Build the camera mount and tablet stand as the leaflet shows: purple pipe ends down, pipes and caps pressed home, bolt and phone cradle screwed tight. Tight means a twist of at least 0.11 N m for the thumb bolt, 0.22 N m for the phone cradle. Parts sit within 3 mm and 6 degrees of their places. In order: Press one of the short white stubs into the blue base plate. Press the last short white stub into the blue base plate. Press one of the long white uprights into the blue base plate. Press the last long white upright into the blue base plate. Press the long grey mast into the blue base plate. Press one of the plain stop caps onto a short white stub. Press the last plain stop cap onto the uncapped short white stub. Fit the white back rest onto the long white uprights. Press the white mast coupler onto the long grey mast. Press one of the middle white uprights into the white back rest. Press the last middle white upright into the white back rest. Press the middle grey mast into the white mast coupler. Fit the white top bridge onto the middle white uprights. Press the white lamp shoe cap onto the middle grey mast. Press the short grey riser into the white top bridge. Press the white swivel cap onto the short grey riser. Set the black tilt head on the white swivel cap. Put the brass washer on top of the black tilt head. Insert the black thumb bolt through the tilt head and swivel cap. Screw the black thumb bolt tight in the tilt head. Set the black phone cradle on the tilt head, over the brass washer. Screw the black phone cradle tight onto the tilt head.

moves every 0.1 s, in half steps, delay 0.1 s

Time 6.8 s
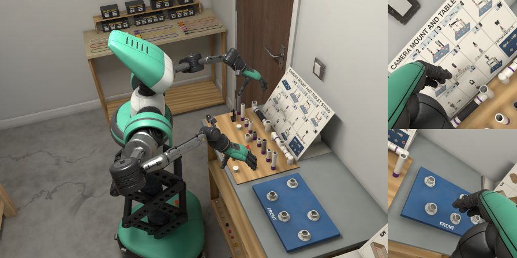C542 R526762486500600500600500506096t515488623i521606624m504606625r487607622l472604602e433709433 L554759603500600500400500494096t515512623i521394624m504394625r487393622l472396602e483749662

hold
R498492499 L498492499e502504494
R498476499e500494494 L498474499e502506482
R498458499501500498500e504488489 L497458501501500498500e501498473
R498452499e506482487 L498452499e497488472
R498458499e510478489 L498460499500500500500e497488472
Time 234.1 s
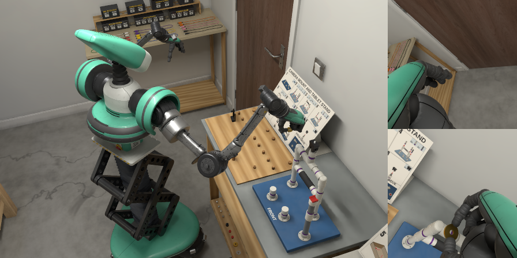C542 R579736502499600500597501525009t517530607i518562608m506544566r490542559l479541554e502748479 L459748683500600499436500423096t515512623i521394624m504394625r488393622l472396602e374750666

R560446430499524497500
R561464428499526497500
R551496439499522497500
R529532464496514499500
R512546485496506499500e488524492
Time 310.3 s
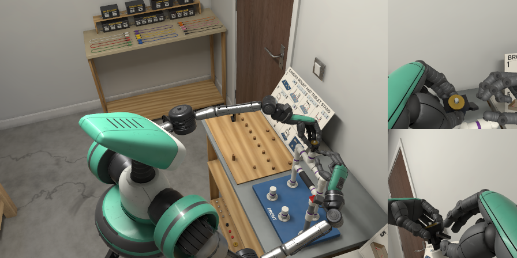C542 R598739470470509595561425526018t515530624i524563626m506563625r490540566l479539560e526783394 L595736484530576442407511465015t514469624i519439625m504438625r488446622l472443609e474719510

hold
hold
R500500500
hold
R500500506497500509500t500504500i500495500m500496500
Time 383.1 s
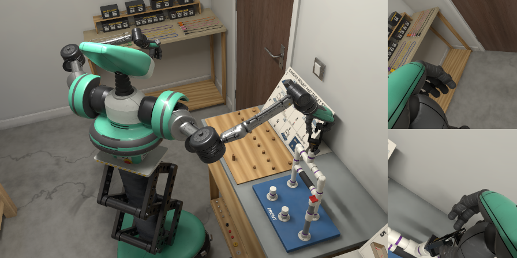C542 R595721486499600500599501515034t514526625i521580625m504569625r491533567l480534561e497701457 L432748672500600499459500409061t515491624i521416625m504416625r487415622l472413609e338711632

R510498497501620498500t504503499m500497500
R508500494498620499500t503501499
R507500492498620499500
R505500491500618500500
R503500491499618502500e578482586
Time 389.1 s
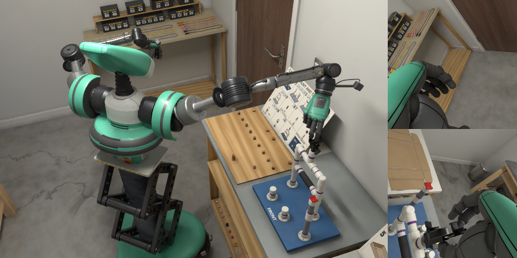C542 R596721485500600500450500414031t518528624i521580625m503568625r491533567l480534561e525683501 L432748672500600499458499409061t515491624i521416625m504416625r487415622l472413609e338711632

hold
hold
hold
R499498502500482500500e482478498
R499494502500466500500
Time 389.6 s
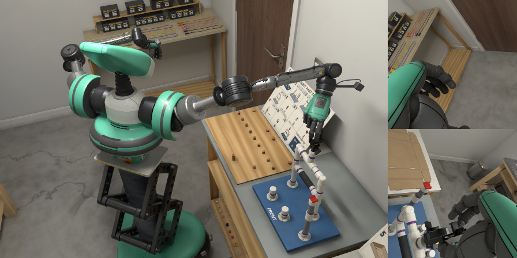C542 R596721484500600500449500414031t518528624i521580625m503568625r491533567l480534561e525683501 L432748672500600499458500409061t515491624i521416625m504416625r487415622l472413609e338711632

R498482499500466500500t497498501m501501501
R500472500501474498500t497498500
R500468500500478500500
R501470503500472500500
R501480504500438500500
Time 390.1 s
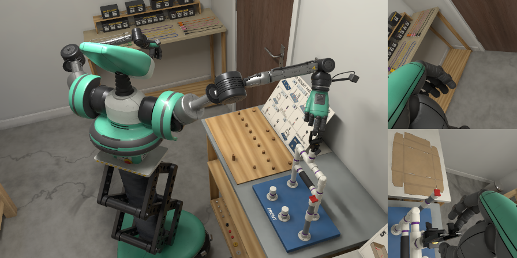C542 R596716485500600500475500403033t515526624i521580625m504569626r491533567l480534561e518676498 L432748672500600499458500409061t515491624i521416625m504416625r487415622l472413609e338711632

R498490506500402500500
R494494504501382498500e410482406
R495496502501378498500
R495498502500376500500
R496500505500376500500e440552405
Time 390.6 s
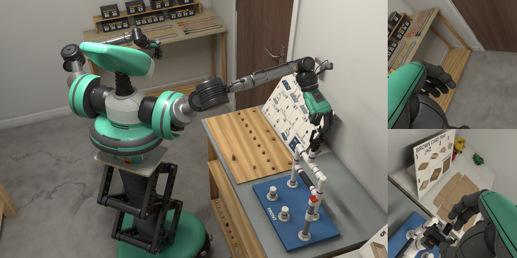C542 R596714486500600500561500421033t515526624i521580625m504569626r491533567l480534561e498675475 L431748672500600499458499409061t515491624i521416625m504416625r487415622l472413609e338711632

R496500505500378500500
R496500501501378498500
R494500498503378499500
R495498496500378500500e548616464
R497498497500376500500
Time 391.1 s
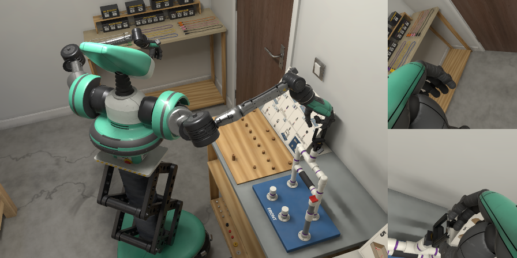C542 R594714486500600500600500507033t515526624i521580625m504568625r491533567l480534561e494692460 L432748672500600499458499409061t515491624i521416625m504416625r487415622l472413609e338711632

R499500497500376500500m500500499
R497502497500380500500m500501499e582514551
R496502499497388501500m500503500
R497516501497424501500m500506502
R499532504499466502500m500507503
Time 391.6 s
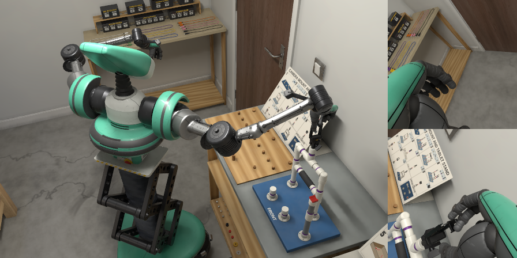C542 R594713485501600500542499591032t515526624i521580625m504567623r491533567l480534561e513704467 L432748672500600499458499409061t515491624i521416625m504416625r487415622l472413609e338712632

R500540500499494504500m500508504
R502544501497508503500m500512505
R507538504496544505500m500514506
R510530508498586506500m500513507
R509524510498610506500m500513507
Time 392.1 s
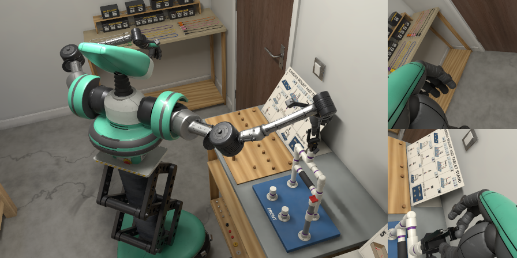C542 R593718485502600501547498588025t515526624i521580625m505552612r491533567l480534561e509708462 L431748672500600499458500409061t515491624i521416625m504416625r487415622l472413609e338711632

R510522508501618504500m500513507
R511522506501618504500e440466477
R513522505501618503500t502501501m499513507e461448497
R514522503501618503500t504501501e480434514
R515522501501620503500t505500502m498512507
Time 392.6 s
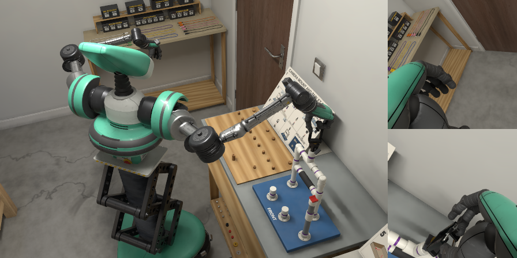C542 R595719486501600501600499505027t514526624i521580625m505557610r491533567l480534561e496697458 L431748672500600499459500409061t515491624i521416625m504416625r487415622l472413609e338711632

R512522496501620504500t505500501m499512507
R513522494501620504500m499509506
R511522491499620502500t501502498m500505505
R510522491499620502500t496501499m501497503
R506520489501620503500t493502497i500501501m501492501
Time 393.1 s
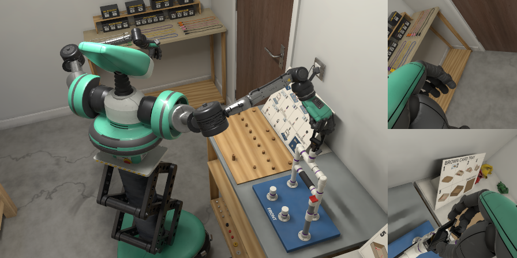C542 R597719485501600501563500422030t519526625i521580625m504561610r491533567l480534561e504685470 L431748672500600499459500409061t515491624i521416625m504416625r487415622l472413609e338711632

R505520491501618503500t490503497i499502501m501492501e582504587
R503520492499604502500t491509496m500492501e572514580
R502520494499586504500t495518495m500496502e557514573
R500520494499576504500t498521495i500499499m499501504e546502581
R502518494499560502500e534498579
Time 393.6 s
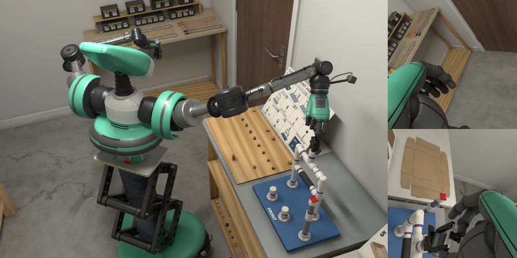C542 R596719483500600501474501403036t511516624i520581626m505552607r491533567l480534561e521684490 L431748672500600499458500409061t515491624i521416625m504416625r487415622l472413609e338711632

R505516498498532499500e519502549
Re507504515
hold
hold
Rt506488500m501504505
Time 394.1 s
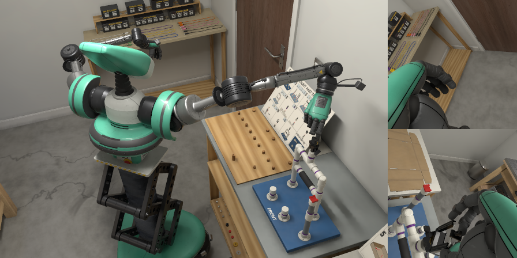C542 R596719482500600501450501413034t511519623i520580625m504555607r491533567l480534561e525684501 L431748672500600499458500409061t515491624i521416625m504416625r487415622l472413609e338711632

Rt510485500m502505505
Rt513484500m502507506
Rt504493500m502509507
Rt496501500m500511507
Rt492504500m498511507
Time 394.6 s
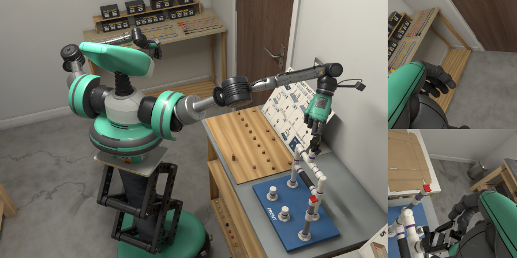C542 R596719482500600501450501413049t522504624i521580625m506555606r491533567l480534561e525684501 L431748672500600499458500409061t515491624i521416625m504416625r487415622l472413609e338711632

Rt494504500
Rt497503500m498505506
Rm498500504
Rm499496503
Rm501494502
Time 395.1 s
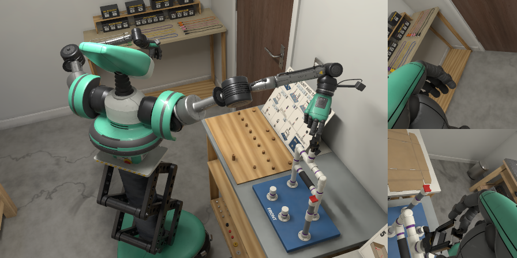C542 R596719482500600501450501413045t514509624i521580625m504557605r491533567l480534561e525684501 L431748672500600499458500409061t515491624i521416625m504416625r487415622l472413609e338711632

Rm501496503
Rm501500505
R504508499m501507507
R504506499t500503499m502511508
R504500499t499505499m501511508
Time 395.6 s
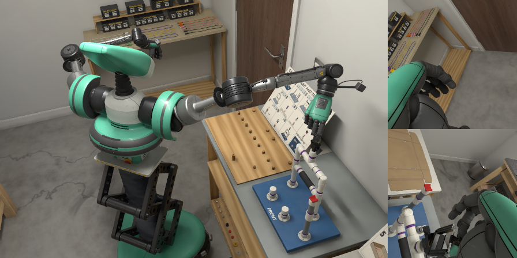C542 R596720482500600501450501413042t514508624i521580625m505550604r491533567l480534561e525684500 L431748672500600499458499409061t515491624i521416625m504416625r487415622l472413609e338711632

R505492498t500503500m499511508e502494513
R503478497t500500501m498507506e502490524
R500464500498496499500m499501504e499486527
R500462506498476499500m500499503e483472511
R503466510498450499500t501500500m500499503e460452486
